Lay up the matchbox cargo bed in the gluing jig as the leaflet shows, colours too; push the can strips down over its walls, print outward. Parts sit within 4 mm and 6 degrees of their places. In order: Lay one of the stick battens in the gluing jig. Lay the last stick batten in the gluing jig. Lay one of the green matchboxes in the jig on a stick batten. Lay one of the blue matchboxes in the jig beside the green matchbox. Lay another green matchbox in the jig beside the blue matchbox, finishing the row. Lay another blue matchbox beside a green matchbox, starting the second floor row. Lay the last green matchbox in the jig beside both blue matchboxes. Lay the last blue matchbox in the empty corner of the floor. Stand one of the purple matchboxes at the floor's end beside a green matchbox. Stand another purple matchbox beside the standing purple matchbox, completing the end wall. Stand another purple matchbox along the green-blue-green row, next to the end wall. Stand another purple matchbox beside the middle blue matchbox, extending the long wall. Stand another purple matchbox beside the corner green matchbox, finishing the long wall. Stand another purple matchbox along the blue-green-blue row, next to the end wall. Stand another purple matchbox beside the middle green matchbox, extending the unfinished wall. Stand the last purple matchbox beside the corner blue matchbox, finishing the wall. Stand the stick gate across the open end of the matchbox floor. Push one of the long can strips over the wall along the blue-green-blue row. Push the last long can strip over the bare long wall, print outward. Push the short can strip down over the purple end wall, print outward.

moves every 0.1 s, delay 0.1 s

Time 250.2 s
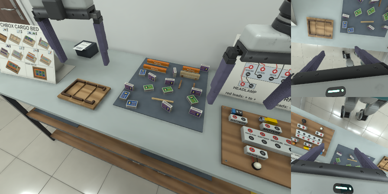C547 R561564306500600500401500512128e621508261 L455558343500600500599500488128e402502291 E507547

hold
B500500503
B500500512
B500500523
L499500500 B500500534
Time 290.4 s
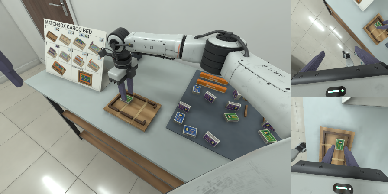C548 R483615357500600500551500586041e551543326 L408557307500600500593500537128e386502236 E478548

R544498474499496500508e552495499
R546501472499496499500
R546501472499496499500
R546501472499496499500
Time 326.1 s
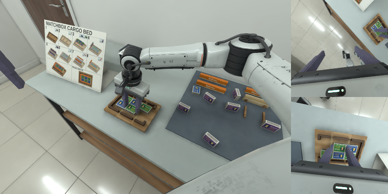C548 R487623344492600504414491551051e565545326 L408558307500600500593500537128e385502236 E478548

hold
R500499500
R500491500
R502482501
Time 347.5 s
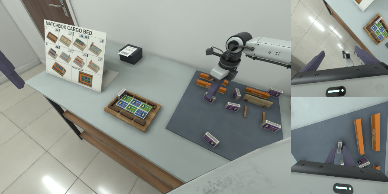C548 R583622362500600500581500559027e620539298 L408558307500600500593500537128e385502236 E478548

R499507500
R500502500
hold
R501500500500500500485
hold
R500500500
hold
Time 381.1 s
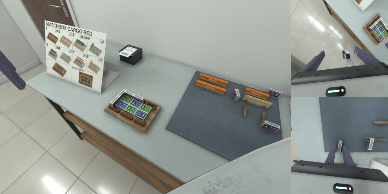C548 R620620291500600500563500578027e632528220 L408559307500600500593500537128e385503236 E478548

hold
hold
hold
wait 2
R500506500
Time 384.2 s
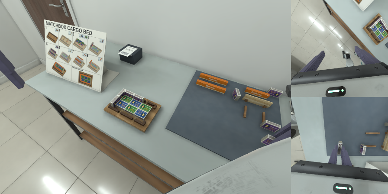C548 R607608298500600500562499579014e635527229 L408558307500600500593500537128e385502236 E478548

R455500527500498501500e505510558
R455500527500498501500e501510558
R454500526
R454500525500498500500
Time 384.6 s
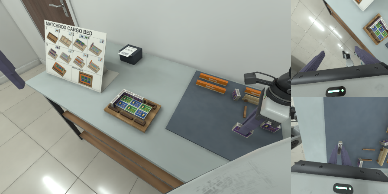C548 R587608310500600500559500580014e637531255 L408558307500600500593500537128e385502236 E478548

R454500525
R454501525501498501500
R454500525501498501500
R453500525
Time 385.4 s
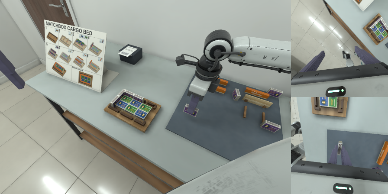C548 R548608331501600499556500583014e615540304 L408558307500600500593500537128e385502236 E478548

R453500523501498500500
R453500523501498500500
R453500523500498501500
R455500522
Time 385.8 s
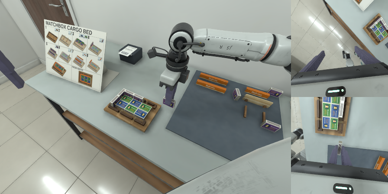C548 R525608343501600500553500585014e595540318 L408558307500600500593500537128e385502236 E478548

R460501519501499501500
R473505513
R486510507501499500500
R495508503
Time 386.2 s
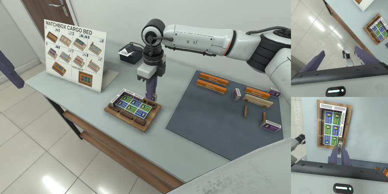C548 R508608351500600499552501586014e578541324 L408558307500600500593500537128e386502236 E478548

hold
R500500500501500501500
hold
R501500500
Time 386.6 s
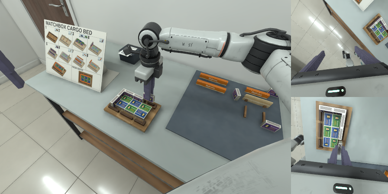C548 R507610351500600500551500586014e577542325 L408558307500600500593500537128e385502236 E478548

hold
hold
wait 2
R500504500
R500509500
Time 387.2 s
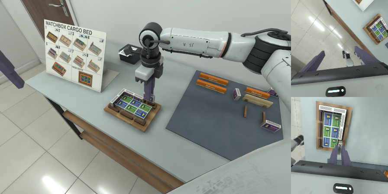C548 R507610351500600500551500586014e577542324 L408558307500600500593500537128e385502236 E478548

R500512500
R500512500
R499510500
R499508500
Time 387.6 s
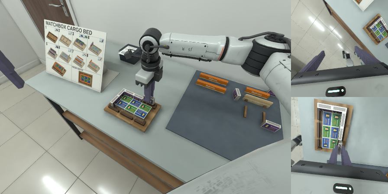C548 R507615351500600500551500586014e577544324 L408558307500600500593500537128e385502236 E478548

R500505500
R500503500
R498502499
R497501498
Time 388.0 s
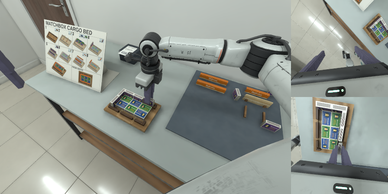C548 R507618351500600500551500586014e577546324 L408558307500600500593500537128e385502236 E478548

hold
R499501499
R500504500
R500506500
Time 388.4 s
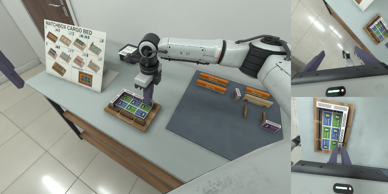C548 R506618351500600500551500586014e576546324 L408558307500600500593500537128e385502236 E478548

R500506500
R500505500
R500504501
R500502502
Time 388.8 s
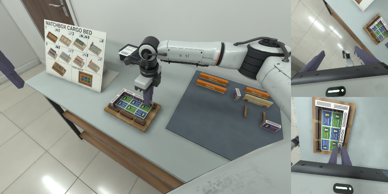C548 R506621351500600500551500586014e576547324 L408558307500600500593500537128e385502236 E478548

hold
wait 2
R500500500500500500505
hold
hold
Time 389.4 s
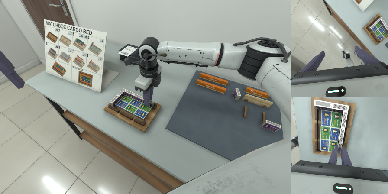C548 R506621351500600500551500586014e576547324 L408558307500600500593500537128e385502236 E478548

hold
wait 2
R500496500
R500487500
R508482499
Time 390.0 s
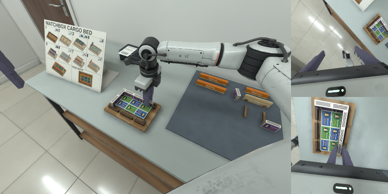C548 R506621351500600500551500586019e576547324 L408558307500600500593500537128e385502236 E478548

R522482496
R535487492
R545494490
R549499489499500500508
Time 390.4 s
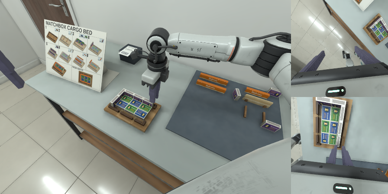C548 R515613349500600501551500586019e585544322 L408558307500600500593500537128e385502236 E478548

R550501488
R550500488
R550500489
R550500489
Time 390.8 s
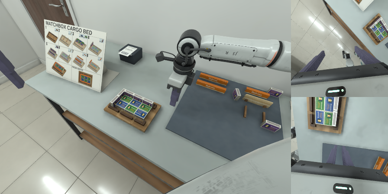C548 R537613344499600500551500586028e605542312 L408558307500600500593500537128e385502236 E478548

R550500489
R550500489
R550500489
R550500489
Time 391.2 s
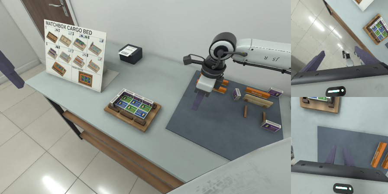C548 R559613339499600500551500586027e621539297 L408558307500600500593500537128e385502236 E478548

R550500489
R550500489
R550501489
R551500489
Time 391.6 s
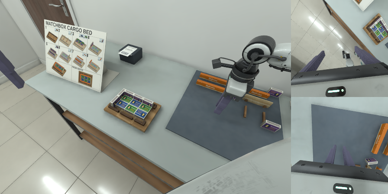C548 R581613334499600500551500586027e632535279 L408558307500600500593500537128e385502236 E478548

R551500489e511494464
R550500489
R549500489
R550501488
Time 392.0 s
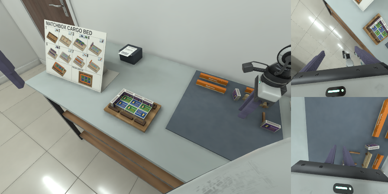C548 R604613329499600500551500586027e636532263 L408558307500600500593500537128e385502236 E478548

R550500489
R548502490e501497481
R544506491e501502484
R532511493e500500493
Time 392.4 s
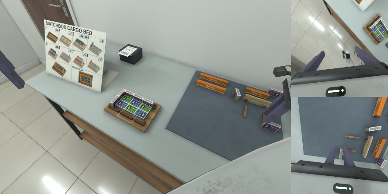C548 R626614324499600500551501586027e637529252 L408558307500600500593500537128e385502236 E478548

R517515496e500499499
R506512499
R501505501
hold
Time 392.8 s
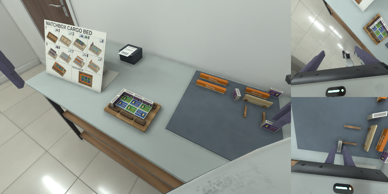C548 R635619322499600500551500586027e637530250 L408558307500600500593500537128e385502236 E478548

hold
hold
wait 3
R499506500
R499512500
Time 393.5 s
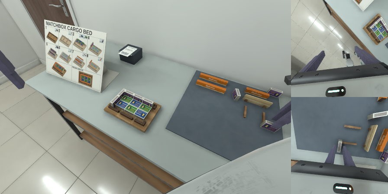C548 R635619322500600500551500586027e637530250 L408558307500600500593500537128e385502236 E478548

R500513500
R500511500
R499507500
hold
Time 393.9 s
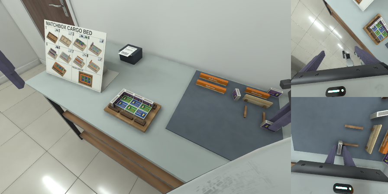C548 R635624322500600500551500586027e637530252 L408558307500600500593500537128e385502236 E478548

R500500500
R500500500500500500485
hold
hold
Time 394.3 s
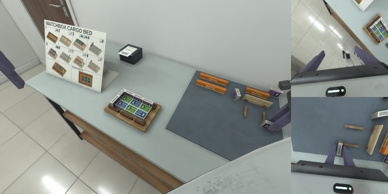C548 R635625322500600500551500586024e637530253 L408558307500600500593500537128e385502236 E478548

hold
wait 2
R500491500
R500480500
R499469500
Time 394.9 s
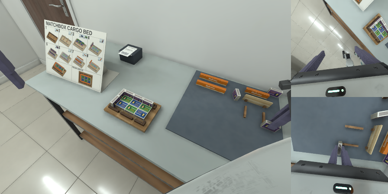C548 R635624322500600500551500586014e637530252 L408558307500600500593500537128e385502236 E478548

R494464500e500499491
R479471503e500502498
R463482506e500502507
R452492506e500502513
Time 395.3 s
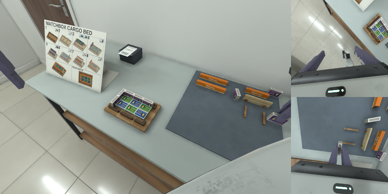C548 R630610323500600500551500586014e637529249 L408558307500600500593500537128e385502237 E478548

R448498507e499502520
R448500507e498503525
R448500507e497505528
R447500507e496507530
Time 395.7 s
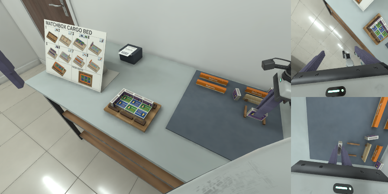C548 R608607326500600500551500586014e637530257 L408558307500600500593500537128e385502236 E478548

R447501507
R448500507
R448500506
R448500506
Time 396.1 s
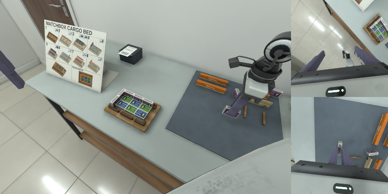C548 R588608329500600500551500586014e634533273 L408558307500600500593500537128e385502236 E478548

R448500507
R448500507
R448500507
R448500507e467506541
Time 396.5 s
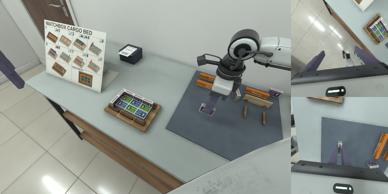C548 R565608332500600500551500586014e625538292 L408558307500600500593500537128e385502236 E478548

R447500507
R448500507
R448500507
R448500507
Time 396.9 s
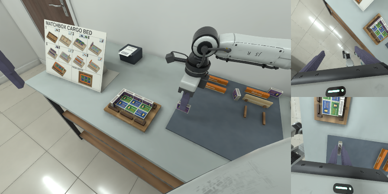C548 R541608335500600500551500586014e609541309 L408558307500600500593500537128e385502236 E478548

R448500507
R448500507
R448500507
R448500507
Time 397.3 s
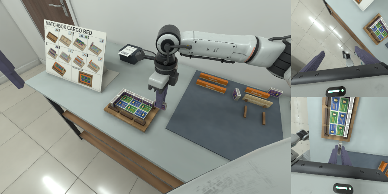C548 R518608338500600499551500586014e588543321 L408558307500600500593500537128e385502236 E478548

R448500507
R448500507
R448500507
R451500507
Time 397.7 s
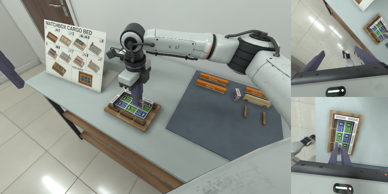C548 R492608341500600499551501586014e565544326 L408558307500600500593500537128e385502236 E478548

R456501506
R470506505
R485510503
R495508502
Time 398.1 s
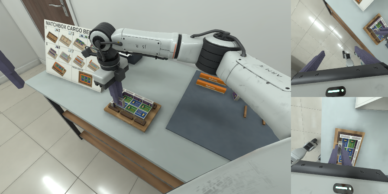C548 R473609344501600499551500586014e546544325 L408558307500600500593500537128e386502236 E478548

hold
hold
hold
hold
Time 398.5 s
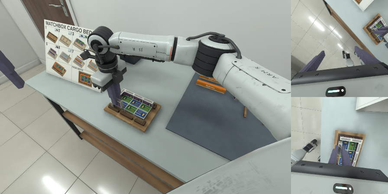C548 R472611344500600500551500586014e544544325 L408558307500600500593500537128e385502236 E478548

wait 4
R500504500
R500509500
R499512500
R499512500
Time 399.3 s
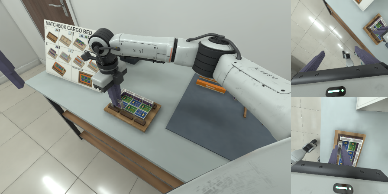C548 R472613344500600500551500586014e544545325 L408558307500600500593500537128e385502236 E478548

R500510500
R500508500
R499505501
R500503501
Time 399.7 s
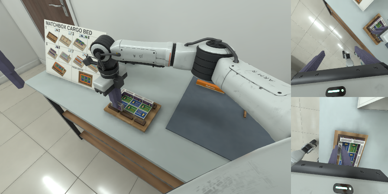C548 R472617344500600500551500586014e544548324 L408558307500600500593500537128e385502236 E478548

R501502502
R502501504
hold
R500501501
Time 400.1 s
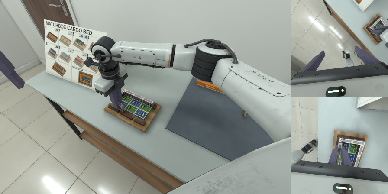C548 R472618345500600500551500586014e544548324 L408558307500600500593500537128e385502236 E478548

R500503500
R500506500
R500506500
R500505500
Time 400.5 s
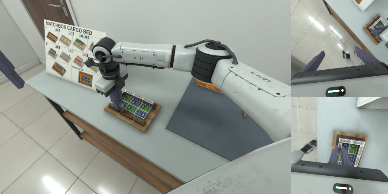C548 R472619346500600500551500586014e544549324 L408558307500600500593500537128e385502236 E478548

R499504499
R498503499
hold
R499500500
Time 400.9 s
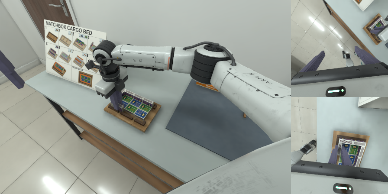C548 R472621345500600500551500586014e544549324 L408558307500600500593500537128e385502236 E478548

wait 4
R499500500
hold
hold
R499500499500500500505
hold
hold
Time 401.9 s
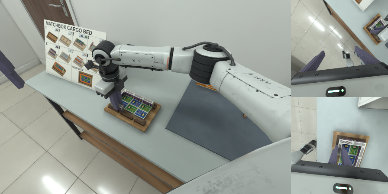C548 R471621345500600500551500586014e543549324 L408558307500600500593500537128e385502236 E478548

hold
R500499500
R501491501
R504483501
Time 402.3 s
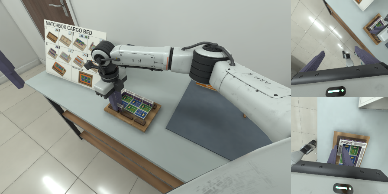C548 R471621345500600500551500586019e543549324 L408558307500600500593500537128e385502236 E478548

R517481503500503500500
R532484505500507500500
R544491507500511500500
R550498508500513500508
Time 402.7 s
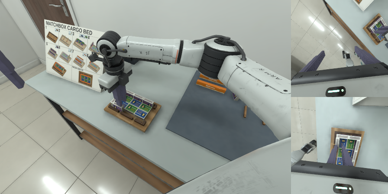C548 R478614346500600500556500583019e551546325 L408558307500600500593500537128e385502236 E478548

R553500508499513500500
R553500508499513499500
R553500508499513499500
R552501508500513500500
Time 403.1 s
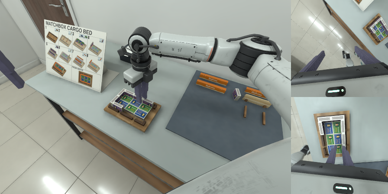C548 R498613349499600500569500572023e573546325 L408558307500600500593500537128e385502236 E478548

R552501508500513500500
R553500508499513499500e539492486
R553499509499513499500e537492484
R552500509500513500500
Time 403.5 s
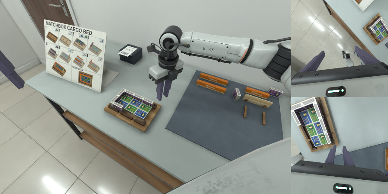C548 R525613353500600500584500555027e592544319 L408558307500600500593500537128e385502236 E478548

R553501508500513500500
R553500508500513499500
R552500508500513499500
R552500508500513499500
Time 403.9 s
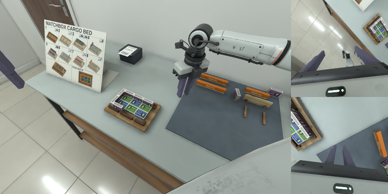C548 R546613357499600500592501539027e607543310 L408558307500600500593500537128e385502236 E478548

R553500508500513500500
R553500509500513500500
R553500509500513499500
R552500508500513499500
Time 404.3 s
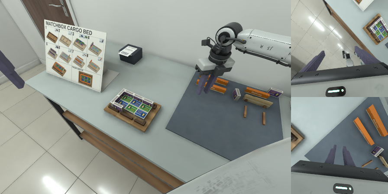C548 R572613361499600500599501517027e618541301 L408558307500600500593500537128e385502236 E478548

R552500508500513500500
R553500509500513500500
R553500509500513499500
R551501508500513499500
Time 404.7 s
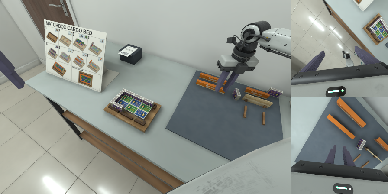C548 R596613364499600500600501497027e623539294 L408558307500600500593500537128e385502236 E478548

R548504507500512500500
R543507507501510500500
R527512505501506499500
R511516502
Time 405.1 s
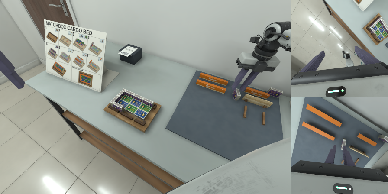C548 R617615368499600500598501479027e624539293 L408558307500600500593500537128e385502236 E478548

R503511501500500499500
hold
hold
hold
hold
